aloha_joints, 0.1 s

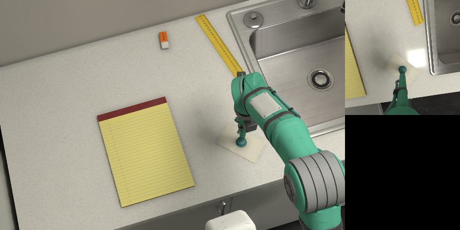R joints -29 -3 34 99 -16 59 -17, 449 219 5, 0 0 -100, 51 -86 0, 0. Torso joints 533. Camera -244 202 1559, 42 14 -90, 24 -97 -3
[-0.512, -0.050, 0.586, 1.720, -0.277, 1.038, -0.302, 0.00, 0.533]

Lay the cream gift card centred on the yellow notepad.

[-0.512, -0.050, 0.591, 1.723, -0.274, 1.026, -0.298, 0.00, 0.533]
